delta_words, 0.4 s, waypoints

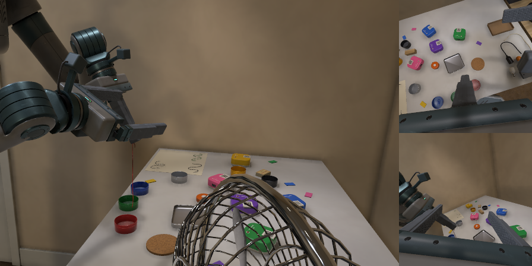R -129 141 693, 47 15 87, 77 40 -49, 128. L -158 233 804, 46 88 -12, -28 1 -96, 0. Base. Camera 478, 1 26 97, 100 -4 0

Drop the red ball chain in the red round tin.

R right 0 L left 15 down 1 near 32 cw 4 B500500500
